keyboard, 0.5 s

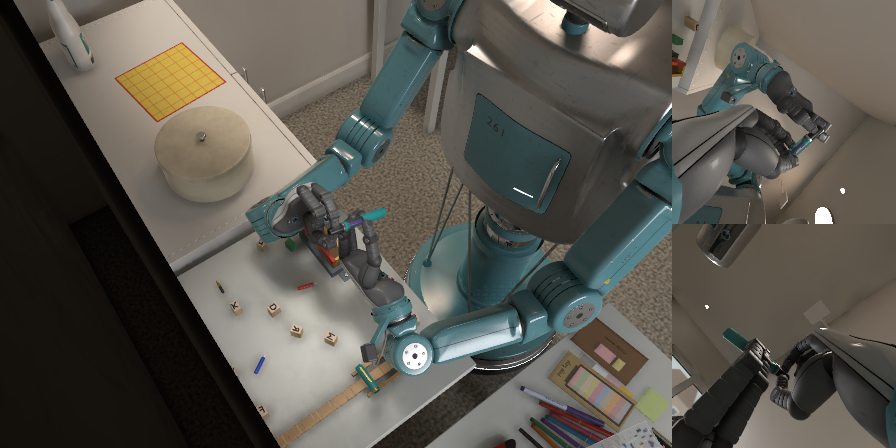R -13 705 441, 53 -23 -82, 2 -96 28, 0, tips 18 36 105, 20 56 108, 7 44 66. L 27 729 475, 3 -92 38, 62 -28 -73, 8, tips 17 -36 124, 25 -59 125, 7 -59 125. Base. Camera 1020, -1 84 55, 100 2 0

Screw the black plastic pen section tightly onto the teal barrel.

R> f4 s1 i23 e7 j15 middle 0 1 -4 L> d2 r2 s2 k23 q7 l15 x8
